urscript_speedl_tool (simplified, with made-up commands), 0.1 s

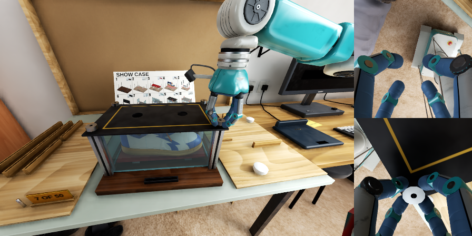R 113 154 269, -1 100 -1, 90 1 44, 20, tips 0 -16 123, 17 0 123, 0 18 124, -17 0 122. L -435 39 -23, 0 100 1, 1 -1 100, 34, tips 0 24 123, 24 0 123, 0 -24 123, -23 0 123. Base. Head -32 29. Camera 351, 0 48 88, 100 0 0

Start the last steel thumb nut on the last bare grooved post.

right: speedl(in_tool([0.001, -0.003, -0.001, 0.00, -0.01, 0.03]), a=5)
right: rq_move(203)
right: set_thumb([0.000, -0.015, 0.002])
right: set_index([0.021, 0.000, 0.002])
right: set_middle([0.000, 0.013, 0.001])
right: set_ring([-0.016, 0.000, 0.001])
left: speedl(in_tool([0.000, 0.000, 0.000, 0.00, 0.00, 0.00]), a=5)
left: rq_move(186)
left: set_thumb([0.000, 0.000, 0.000])
left: set_index([0.000, 0.000, 0.000])
left: set_middle([0.000, 0.000, 0.000])
left: set_ring([0.000, 0.000, 0.000])
set_base([0.000, 0.000, 0.00])
set_head([0.00, 0.00])
